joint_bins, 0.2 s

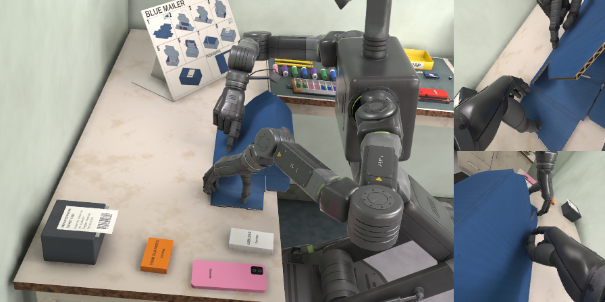R joints 82 30 -72 118 78 -68 5, 390 22 864, 1 0 -100, 18 98 0, 0, tips 32 78 95, 23 115 119, 6 40 64, -10 38 59, -22 38 55. L joints 77 82 -75 139 61 -57 37, 383 242 837, 1 1 -100, -89 46 -1, 68, tips 14 -5 124, 21 -89 125, 4 -88 125, -13 -89 122, -28 -91 109. Torso joints 190. Base. Camera 406 1360 1694, 0 -84 -55, -99 -5 9

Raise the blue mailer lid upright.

128 128 128 128 128 128 128 0 128 128 128 129 127 128 128 128 128 128 128 128 128 128 128 128 128 128 128 128 128 128 193 128 128 128 128 129 128 128 128 128 128 128 128 128 128 128 128 128 128 128
